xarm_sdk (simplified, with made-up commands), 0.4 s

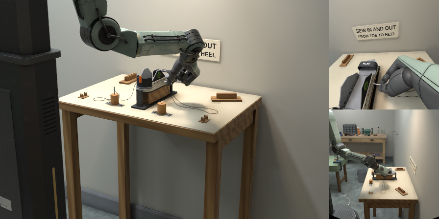R 592 -36 889, -8 63 -77, 98 -11 -19, 0, tips 19 46 149, 23 63 151, 8 53 80, -13 50 71. Base. Camera -889 -977 1380, 79 52 -33, 55 -83 1
arm.set_servo_cartesian([592.3, -35.6, 888.9, -166.4, -37.7, 75.2])
arm.set_gripper_position(0)
arm.move_thumb(19.2, 45.7, 149.2)
arm.move_index(23.0, 62.9, 150.6)
arm.move_middle(8.2, 53.0, 80.0)
arm.move_ring(-13.1, 49.5, 71.5)
base.move(0.0, 0.0, 0.0)

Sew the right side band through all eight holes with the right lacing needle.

arm.set_servo_cartesian([591.8, -30.3, 890.2, -166.3, -37.2, 74.5])
arm.set_gripper_position(3)
arm.move_thumb(20.3, 52.7, 147.3)
arm.move_index(23.8, 55.9, 149.1)
arm.move_middle(8.2, 53.0, 79.9)
arm.move_ring(-13.1, 49.5, 71.4)
